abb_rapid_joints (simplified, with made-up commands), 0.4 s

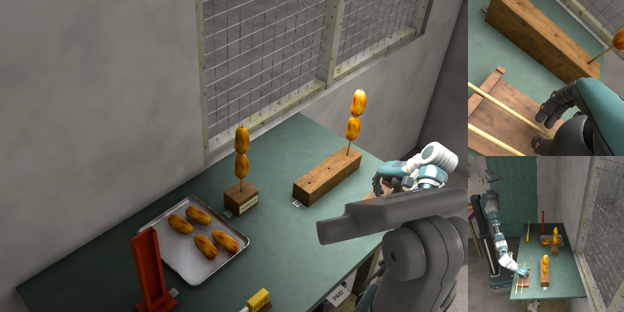R joints 11 36 76 75 32 -96 -62, 271 -688 887, -1 0 -100, 99 -17 -1, 17, tips 15 31 125, 24 62 126, 7 63 126, -10 40 66, -21 39 59. Torso joints 744. Base. Camera 20 372 1930, 45 -59 -67, -80 -60 0
MoveAbsJ [10.5,36.0,76.5,74.6,31.7,-96.3,-61.7], v10, fine, tool0;
g_MoveTo 16.6;
Set_thumb [15.0,30.9,124.7];
Set_index [23.6,62.4,125.8];
Set_middle [6.6,62.6,125.7];
Set_ring [-9.6,40.3,65.9];
Set_little [-21.3,38.9,59.4];
Set_torso [743.5];
Set_base [0.0,0.0,0.0];

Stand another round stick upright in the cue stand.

MoveAbsJ [10.6,36.0,76.4,74.6,31.7,-96.3,-61.6], v10, fine, tool0;
g_MoveTo 0.0;
Set_thumb [15.0,40.8,123.8];
Set_index [23.7,50.6,125.1];
Set_middle [6.6,52.3,124.8];
Set_ring [-9.7,40.8,66.1];
Set_little [-20.7,39.0,59.4];
Set_base [0.0,-0.1,0.0];
